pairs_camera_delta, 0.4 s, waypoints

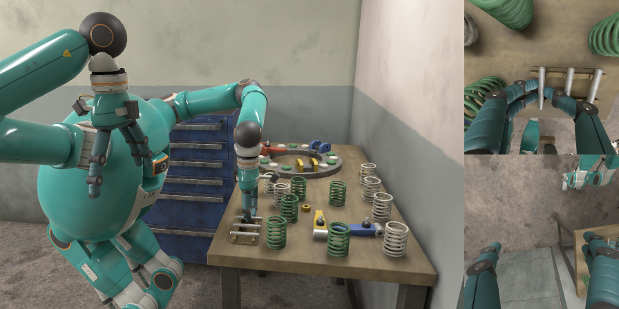R -200 33 612, 2 95 32, 29 -31 91, 126, tips 0 -75 146, 12 74 147, -12 74 147. L 47 170 945, 2 95 31, -19 31 -93, 7, tips 0 11 143, 12 -13 144, -12 -13 145. Base. Camera 1287, -2 -95 -31

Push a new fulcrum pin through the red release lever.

R: position x=+0 y=+0 z=+0 rotation rx=-0.2 ry=+0.1 rz=-0.1 | L: position x=+0 y=+4 z=+1 rotation rx=+0.5 ry=-0.1 rz=+0.1 grip=+11 thumb thumb_x=+0 thumb_y=+8 thumb_z=+3 index index_x=+0 index_y=-5 index_z=+3 middle middle_x=+0 middle_y=-5 middle_z=+3 | base forward=+0 left=+0 turn_left=+0.0
